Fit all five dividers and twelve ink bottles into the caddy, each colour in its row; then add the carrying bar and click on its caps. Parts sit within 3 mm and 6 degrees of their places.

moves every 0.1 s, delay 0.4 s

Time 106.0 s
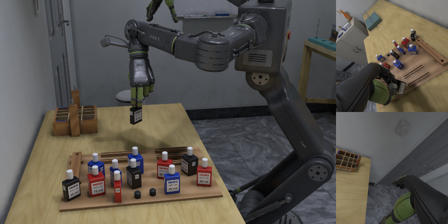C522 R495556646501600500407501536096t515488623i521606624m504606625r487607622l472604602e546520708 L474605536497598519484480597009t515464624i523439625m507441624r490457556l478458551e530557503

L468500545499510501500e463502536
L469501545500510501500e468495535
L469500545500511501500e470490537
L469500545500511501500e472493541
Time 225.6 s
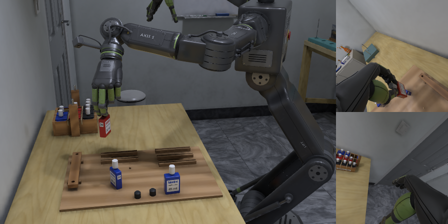C522 R495556646501600500407501536096t515488623i521606624m504606625r487607622l472604602e546520709 L454596497501600499512501599007t515463624i524441625m506440624r490459557l479460552e531556503

L481497553501514500500
L481496551500514500500
L481496551500514500500e476501525
L481496551500513501500e476498527
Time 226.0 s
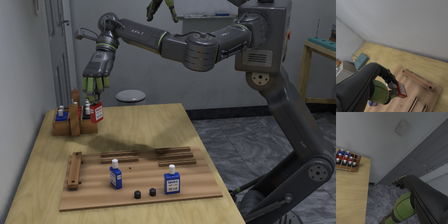C522 R495556646501600500407501536096t515488623i521606624m504606625r487607622l472604602e546520708 L445595519501600498533501595007t515463624i524441625m506440624r490458556l478459551e521558509

L481496551500513501500
L481497551500514500500
L481496552500514500500
L481496551500513501500
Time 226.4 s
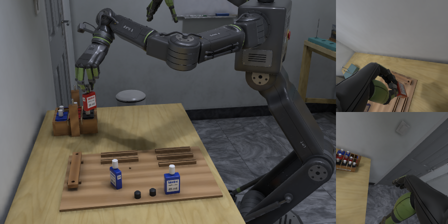C522 R495556646501600500407501536096t515488623i521606624m504606625r487607622l472604602e546520708 L436594542501600498552501585007t515463624i524441625m506440624r490457555l478458550e510560520

L481497551500513501500
L481497551500514501500
L481496551500514501500
L482497548500515501500
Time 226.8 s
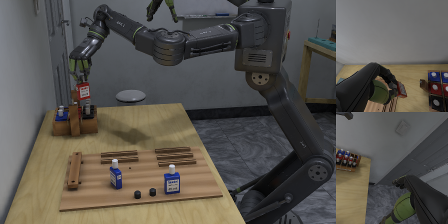C522 R495556646501600500407501536096t515488623i521606624m504606625r487607622l472604602e546520708 L425593567501600498570501571007t515463624i524441625m506440624r490457555l478458550e498560537

L486500540500516501500e493495527
L488511533500515501500
L489526530500514501500
L492538523500511501500
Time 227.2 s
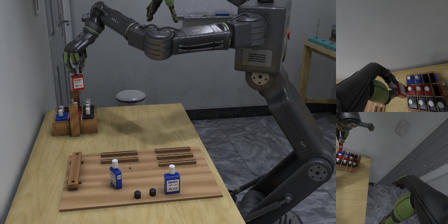C522 R495556646501600500407501536096t515488623i521606624m504606625r487607622l472604602e546520708 L417592587500600498582501557007t515463624i524441625m506440624r490457555l478458550e493559550

L496540512500508501500
L500536503500505501500
L502529499
L502518499
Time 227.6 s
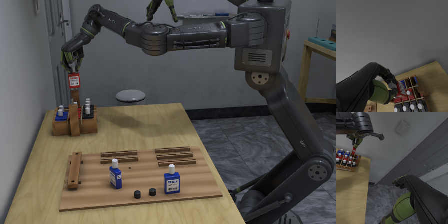C522 R495556646501600500407501536096t515488623i521606624m504606625r487607622l472604602e546520708 L410601604500600497594501535007t515463624i524441625m506440624r490457555l478458550e491562562

L502508500
hold
hold
hold
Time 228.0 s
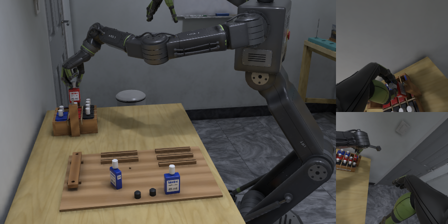C522 R495556646501600500407501536096t515488623i521606624m504606625r487607622l472604602e546520708 L409614606499600497596502529007t515463624i524441625m506440624r490457555l478458550e491568562

L501499501501499500500
L502501501502498500500
L502503502502498501500
L502503501
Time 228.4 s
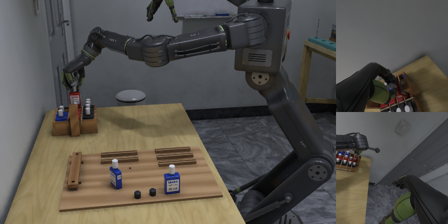C522 R495556646501600500407501536096t515488623i521606624m504606625r487607622l472604602e546520708 L409617606499600497596502529007t515463624i524441625m506440624r490457555l478458550e491569562

L502503501
L502504500
L501504500
L501504500
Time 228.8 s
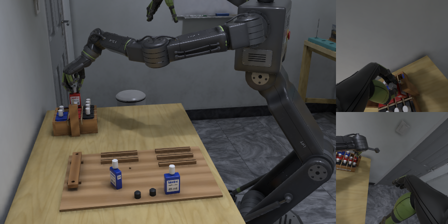C522 R495556646501600500407501536096t515488623i521606624m504606625r487607622l472604602e546520708 L409618606498600500595502532007t515463624i524441625m506440624r490457555l478458550e492570562

L502504501
L502504501
L502504501
L501504500
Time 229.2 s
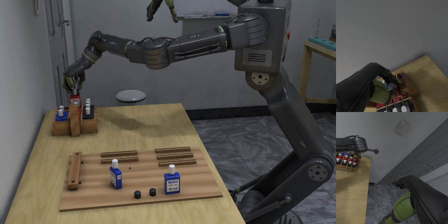C522 R495556646501600500407501536096t515488623i521606624m504606625r487607622l472604602e546520708 L409621606498600500595502532007t515463624i524441625m506440624r490457555l478458550e492571562

L501504500
L501504500
L502504500
L502504500
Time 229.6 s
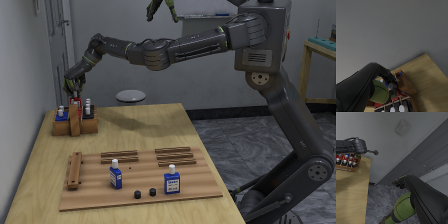C522 R495556646501600500407501536096t515488623i521606624m504606625r487607622l472604602e546520708 L409623606498600500595502532007t515463624i524441625m506440624r490457555l478458550e492572562

L502504501
L501504501
L501504501
L502503501
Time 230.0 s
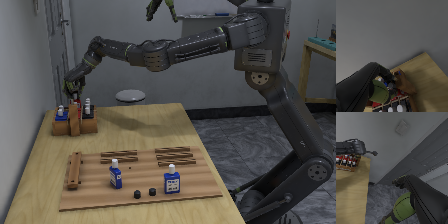C522 R495556646501600500407501536096t515488623i521606624m504606625r487607622l472604602e546520708 L409626606498600500595502531007t515463624i524441625m506440624r490457555l478458550e492573562

L502503500
L501504500e499499503
L501505500
L501503501
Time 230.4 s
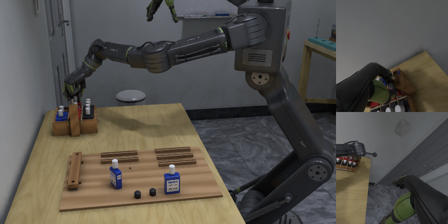C522 R495556646501600500407501536096t515488623i521606624m504606625r487607622l472604602e546520708 L409628606498600500595502532007t515463624i524441625m506440624r490457555l478458550e492575563

L502503501
L502504501
hold
L502500500
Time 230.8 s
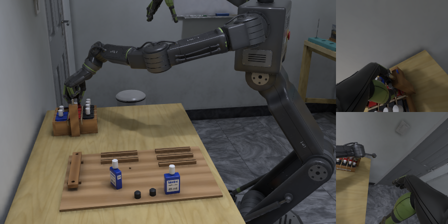C522 R495556646501600500407501536096t515488623i521606624m504606625r487607622l472604602e546520708 L409631606498600500595502532007t515463624i524441625m506440624r490457555l478458550e492575563

hold
hold
Lt500493498i499504499m500504499
Lt500497500i500502500m500502500
Lt500501500i500499500m500499500
